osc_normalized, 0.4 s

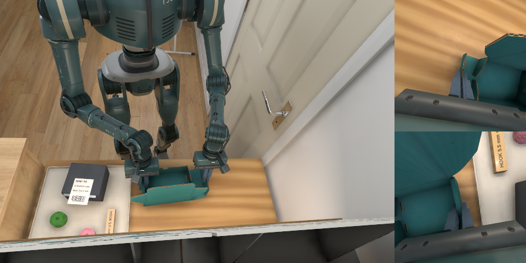R 469 -111 39, 34 -7 -94, -20 -98 0, 9. L 521 111 68, 33 -12 -94, -20 -98 5, 2. Base. Camera 763 -158 875, -46 32 -83, 36 92 16

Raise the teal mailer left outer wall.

[0.000, 0.000, 0.000, 0.000, 0.000, 0.000, 0.99, -0.020, -0.097, 0.141, 0.000, 0.000, 0.000, 0.98, 0.000, 0.000, 0.000]
